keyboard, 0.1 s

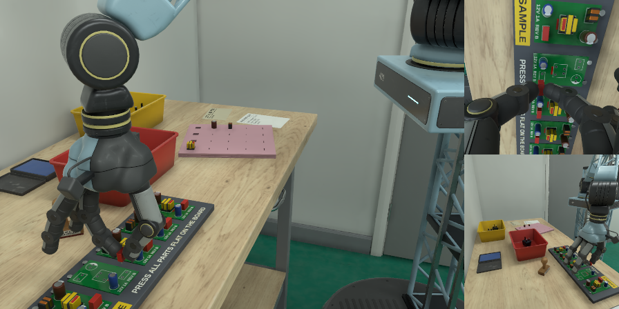R -161 359 519, -1 100 0, -95 -1 31, 4, tips 0 -16 175, 30 100 174, 0 12 178, -30 100 174. Camera 431, 0 39 92, 100 0 0

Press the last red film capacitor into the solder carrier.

> x4
